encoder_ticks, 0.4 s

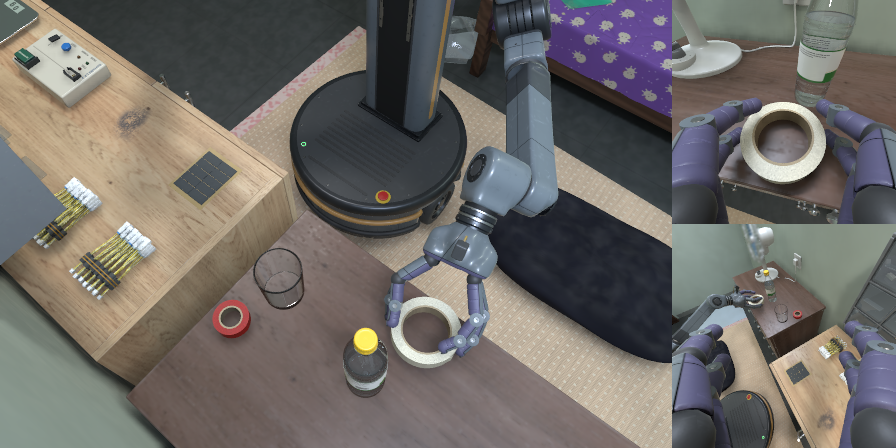R joints 47 35 -15 111 -97 89 -99, 581 -41 449, 35 73 -58, 87 -49 -9, 151, tips 22 -87 176, 22 87 176, -22 87 176, -22 -87 176. L joints -10 21 34 94 -131 39 -121, 660 587 51, 87 17 -47, 19 -98 0, 68, tips 22 50 176, 22 -37 175, -22 -62 176, -22 62 176. Torso joints 685. Camera 938 684 916, -34 -33 -88, -64 77 -4
2586,2449,1879,3316,941,3056,917,151,22,-87,176,22,87,176,-22,87,176,-22,-87,176,1940,2282,2434,3117,562,2496,675,68,22,50,176,22,-37,175,-22,-62,176,-22,62,176,685

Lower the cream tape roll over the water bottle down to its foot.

2586,2449,1879,3316,940,3056,917,151,22,-87,176,22,87,176,-22,87,176,-22,-87,176,1965,2310,2470,3210,506,2614,774,102,22,61,176,22,-61,176,-22,-60,176,-22,60,176,685
